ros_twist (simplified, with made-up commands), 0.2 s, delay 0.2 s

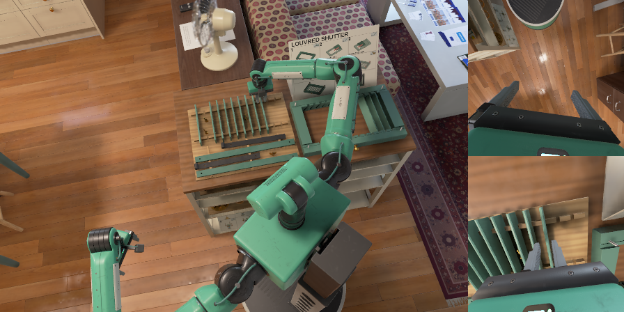R 585 -465 88, -1 0 -100, -62 -79 1, 24. L 420 425 274, 0 0 -100, -43 90 0, 110. Base. Camera -123 295 1504, 38 -28 -88, -73 -67 -10

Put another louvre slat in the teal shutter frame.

right_twist: {linear: {x: -0.004, y: -0.003, z: -0.035}, angular: {x: 0.00, y: 0.00, z: 0.00}}
right_gripper: {position: 0.024}
left_twist: {linear: {x: 0.000, y: 0.000, z: 0.000}, angular: {x: 0.00, y: 0.00, z: 0.00}}
left_gripper: {position: 0.110}
cmd_vel: {linear: {x: 0.000, y: 0.000}, angular: {z: 0.00}}
